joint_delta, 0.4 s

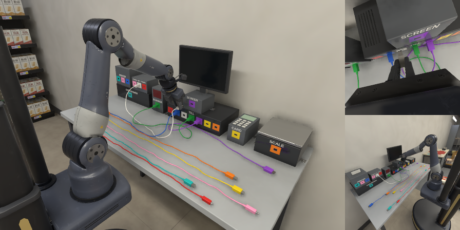R joints -5 25 91 -4 36 8, 581 35 112, 47 0 -88, -1 -100 -1, 15. Torso joints 437. Base. Camera -187 -618 551, 67 60 -44, 67 -74 0

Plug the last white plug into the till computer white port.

R502550534498416499485 B500500500
